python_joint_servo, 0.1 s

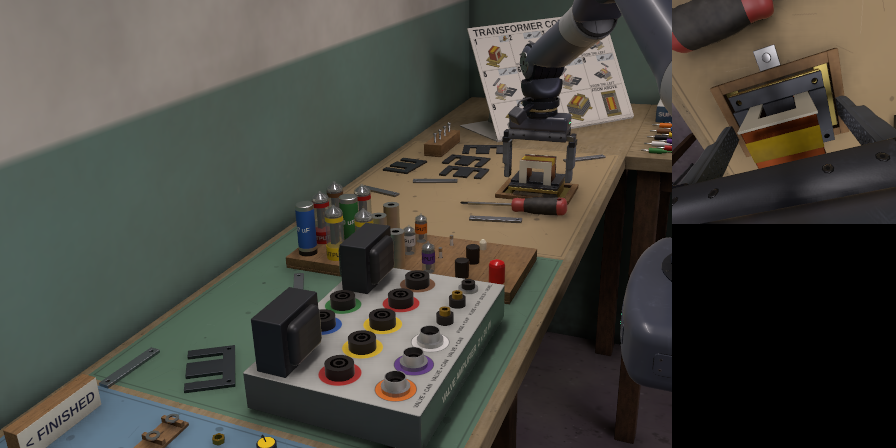R joints 54 66 51 0 63 -144, 414 -494 843, 1 0 -100, 100 0 1, 110. Torso joints 516. Base. Camera 91 951 1329, 45 -82 -37, -89 -46 -7
arm.servo_j([0.951, 1.151, 0.894, 0.007, 1.091, -2.521])
arm.gripper.move(0.110)
torso.move(0.516)
base.move(0.000, 0.000, 0.000)

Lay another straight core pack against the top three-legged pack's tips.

arm.servo_j([0.950, 1.116, 0.891, 0.007, 1.130, -2.511])
